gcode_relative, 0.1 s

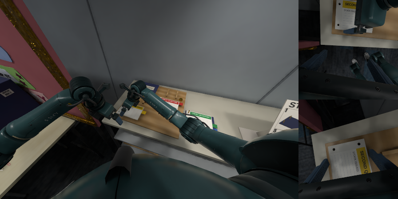R 545 36 39, 25 40 -88, 84 -54 -1, 110. L 423 105 123, 16 -13 -98, -65 -76 0, 110. Base. Camera 109 -17 520, 70 -15 -70, -21 -98 0

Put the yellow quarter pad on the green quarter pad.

T1 G91 G1 X0.0 Y-0.1 Z-0.4
